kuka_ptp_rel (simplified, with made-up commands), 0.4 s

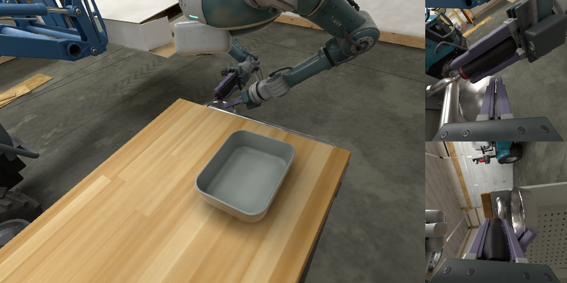R joints -22 25 -96 73 -119 -91 48, 61 -42 900, 92 40 0, -8 19 -98, 30. L joints -57 16 -30 114 -125 23 -116, 34 -38 844, 31 -76 -57, -93 -12 -35, 4. Torso joints 638. Camera 419 609 1395, -30 -66 -69, -84 53 -14

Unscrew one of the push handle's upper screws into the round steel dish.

R: PTP_REL {A1 3.20, A2 0.08, A3 -5.35, A4 0.82, A5 3.74, A6 -2.59, A7 46.11}
R: GRIP(0.0)
L: GRIP(0.0)
